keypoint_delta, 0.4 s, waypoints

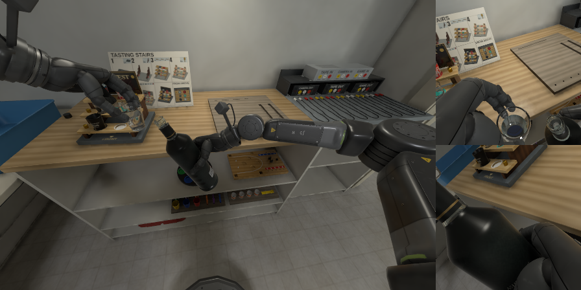R -86 346 296, -59 53 -60, -56 27 78, 58, tips 12 12 124, 20 84 125, 4 85 126, -13 89 122, -28 99 105. L -211 173 316, 51 86 3, 3 2 -100, 39, tips 15 -19 124, 24 -74 125, 6 -72 125, -11 -43 56, -22 -42 51. Base. Head -9 34. Camera 422, 1 67 75, 100 -2 0

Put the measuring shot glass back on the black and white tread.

R500497500493505512509498490t506537491i500477497m501486498r501495499l500501500 L445515519504499571464501531t502481496i499511498m501507498r500500500l500500500 B500500500 E500499
